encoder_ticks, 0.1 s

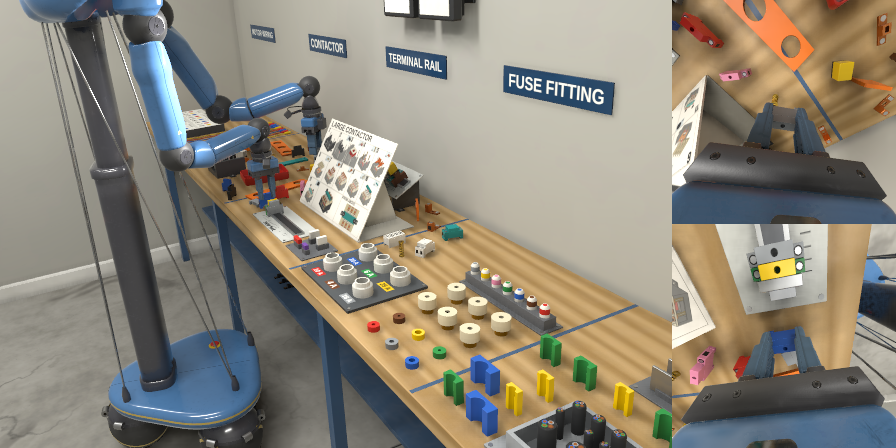R joints -38 -2 98 0 -96 -68, 352 -5 907, 0 0 -100, -96 -27 0, 31. L joints -8 20 85 0 -105 -25, 552 146 996, 0 0 -100, 55 84 0, 31. Torso joints 833. Base. Camera 251 -2064 1623, 14 91 -38, 98 -19 -8
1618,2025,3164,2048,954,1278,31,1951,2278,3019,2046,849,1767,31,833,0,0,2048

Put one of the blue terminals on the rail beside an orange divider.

1617,2023,3177,2048,942,1279,0,1946,2273,3030,2046,843,1787,1,833,0,0,2048
